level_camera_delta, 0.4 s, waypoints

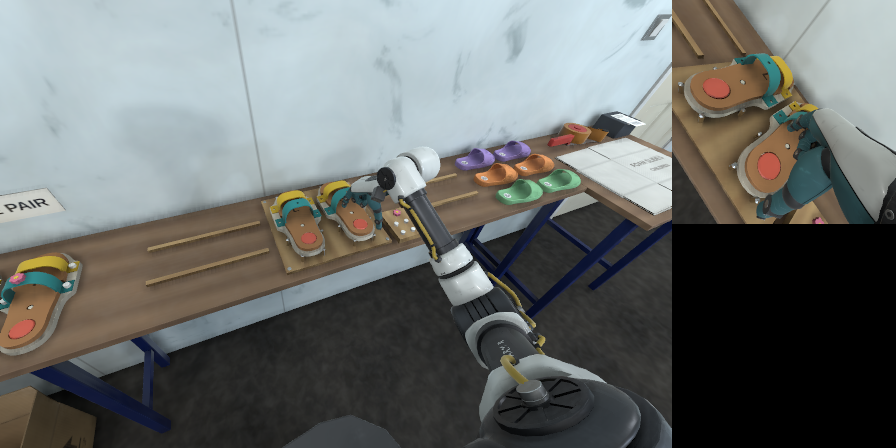R 90 509 549, -1 100 1, -75 -1 67, 71, tips 15 -12 123, 15 106 123, 6 43 76, -10 40 66, -22 39 59. Base. Head -30 40. Camera 583, 3 71 71, 100 -5 0

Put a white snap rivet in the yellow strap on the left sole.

R502496500500500500496t500508501i500494502m500500499r500500499l500500500 B500500500 E501500
